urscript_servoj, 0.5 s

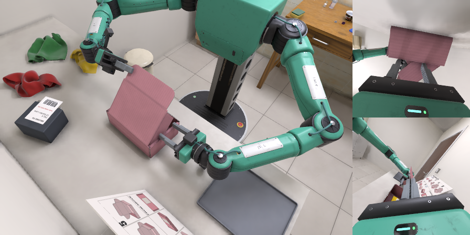R joints 74 49 -76 93 -4 50 42, 616 -100 211, -5 99 10, 70 -4 71, 2. L joints 71 45 -79 80 -21 58 -90, 659 116 88, -6 -98 -16, 100 -6 1, 56. Torso joints 530. Base. Camera 1008 375 737, -51 -34 -79, -63 78 6
servoj([1.2968, 0.8629, -1.3268, 1.6283, -0.0756, 0.8763, 0.7417]) # right
rq_move(251) # right
servoj([1.2455, 0.7778, -1.3780, 1.4030, -0.3681, 1.0131, -1.5663]) # left
rq_move(124) # left
set_torso([0.530])
set_base([0.000, 0.000, 0.0000])

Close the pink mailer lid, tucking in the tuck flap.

servoj([1.1447, 0.8576, -1.1636, 1.6684, -0.3695, 0.9146, -0.0485]) # right
rq_move(255) # right
servoj([1.2455, 0.7738, -1.3850, 1.3996, -0.3761, 1.0107, -1.5650]) # left
set_base([0.000, 0.000, -0.0006])
